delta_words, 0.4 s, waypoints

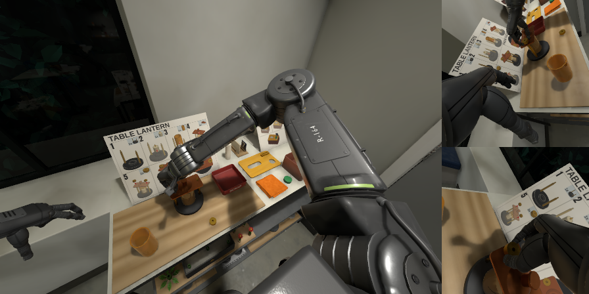R -177 454 309, 1 100 -1, -89 2 46, 10, tips 13 23 104, 13 56 105, 6 37 54, -8 34 49, -18 33 45. L -392 384 137, 0 100 0, -49 0 -87, 81, tips 13 11 103, 20 -89 104, 5 -90 105, -9 -34 55, -18 -33 50. Base. Camera 590, 0 64 77, 100 0 0

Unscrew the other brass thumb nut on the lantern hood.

R left 1 up 1 away 1 ccw 38 tipleft 1 close 10t500513496i502486496m500501498r500501498l500501499 L near 1t500500500m500500500r500500500l500500500 B500500500
